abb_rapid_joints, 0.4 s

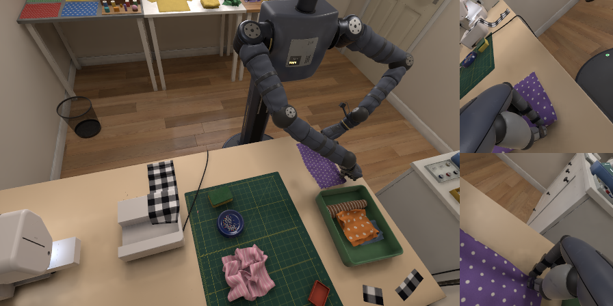R joints 62 -9 -95 42 101 -42 -50, 523 175 768, -1 0 -100, 4 100 0, 0, tips 14 41 125, 17 54 126, 6 45 63, -10 43 56, -22 42 51. L joints 49 65 -96 116 84 -33 -52, 309 183 771, 0 0 -100, 3 100 0, 0, tips 15 -38 125, 16 -52 126, 6 -45 63, -10 -43 56, -22 -42 51. Torso joints 729. Base. Camera 874 -573 1677, -54 23 -81, 28 96 8
T_ROB_R: MoveAbsJ [62.3,-8.8,-95.1,41.7,101.1,-41.5,-50.3], vmax, fine, tool0;
T_ROB_R: g_MoveTo 0.0;
T_ROB_R: Set_thumb [14.4,40.6,125.1];
T_ROB_R: Set_index [16.9,53.6,126.2];
T_ROB_R: Set_middle [6.5,44.9,62.9];
T_ROB_R: Set_ring [-10.1,43.1,55.9];
T_ROB_R: Set_little [-21.9,42.0,50.7];
T_ROB_L: MoveAbsJ [48.9,64.9,-95.7,116.3,84.1,-32.7,-52.3], vmax, fine, tool0;
T_ROB_L: g_MoveTo 0.0;
T_ROB_L: Set_thumb [15.2,-38.4,125.0];
T_ROB_L: Set_index [16.4,-52.2,125.8];
T_ROB_L: Set_middle [6.3,-44.8,62.9];
T_ROB_L: Set_ring [-10.0,-42.9,55.7];
T_ROB_L: Set_little [-22.2,-41.9,51.2];
Set_torso [729.2];
Set_base [0.0,0.0,0.0];

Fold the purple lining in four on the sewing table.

T_ROB_R: MoveAbsJ [62.4,-9.1,-95.2,41.7,101.0,-41.5,-50.0], vmax, fine, tool0;
T_ROB_R: Set_thumb [17.6,64.4,115.3];
T_ROB_R: Set_index [20.9,29.9,115.6];
T_ROB_R: Set_middle [6.5,44.9,62.8];
T_ROB_R: Set_ring [-10.2,43.7,55.2];
T_ROB_R: Set_little [-21.5,41.9,50.6];
T_ROB_L: MoveAbsJ [50.6,65.3,-97.7,116.5,84.7,-31.9,-52.8], vmax, fine, tool0;
T_ROB_L: Set_thumb [17.7,-62.4,115.0];
T_ROB_L: Set_index [21.3,-28.2,115.2];
T_ROB_L: Set_middle [6.3,-44.8,62.8];
T_ROB_L: Set_ring [-10.1,-43.1,55.4];
T_ROB_L: Set_little [-21.8,-41.9,51.5];
Set_torso [728.0];
